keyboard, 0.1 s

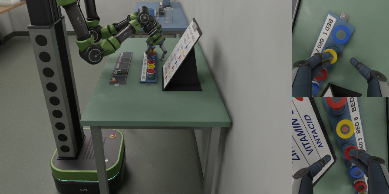R 50 574 1470, 3 100 -1, -97 3 25, 46, tips 0 -32 145, 12 31 147, -12 31 147. L 56 576 1687, 5 100 2, 93 -6 36, 47, tips 0 33 146, 12 -32 145, -12 -32 145. Base. Camera 655, -1 49 87, 100 2 0

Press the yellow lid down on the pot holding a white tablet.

R> a1 r1 s1 z3 L> d1 f1 x1
